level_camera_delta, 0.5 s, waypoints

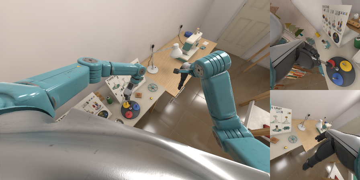R 251 390 319, 0 100 0, 30 0 95, 96, tips 15 -12 123, 21 106 124, 4 106 125. L -45 598 326, 0 100 -1, 54 1 84, 11, tips 16 -33 124, 24 -58 126, 6 -60 125. Base. Head 17 58. Camera 1733, 0 84 54, 100 0 0

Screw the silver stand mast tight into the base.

R500500500 L502499501501500500489t498493498i499504499m500504499 B500500500
